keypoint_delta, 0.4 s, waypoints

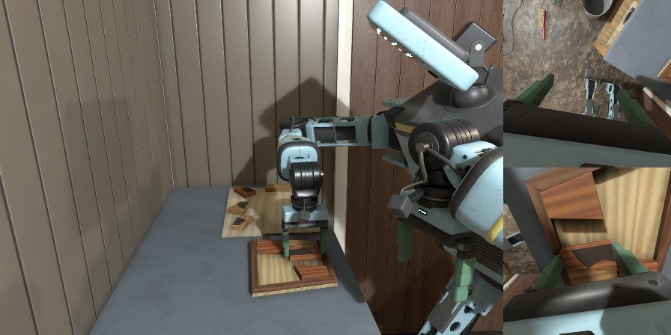R 119 505 911, 0 100 0, -100 0 -9, 86. L 268 342 533, 0 100 0, -29 0 96, 110. Base. Camera 545, -1 28 96, 100 4 0

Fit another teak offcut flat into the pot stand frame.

R501505502490500502511500498 L500500500 B500500500
